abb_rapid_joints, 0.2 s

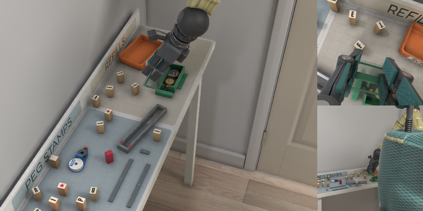R joints 133 34 12 120 51 31 111, 723 -341 98, 48 -9 -87, -19 -98 0, 37. Torso joints 718. Camera 534 758 1068, 11 -69 -71, -99 -16 0
MoveAbsJ [133.0,34.3,11.6,120.1,50.6,31.3,111.1], vmax, fine, tool0;
g_MoveTo 37.5;
Set_torso [718.3];

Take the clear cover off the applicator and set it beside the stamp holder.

MoveAbsJ [129.9,29.2,15.6,117.0,54.5,31.5,112.2], vmax, fine, tool0;
g_MoveTo 27.7;
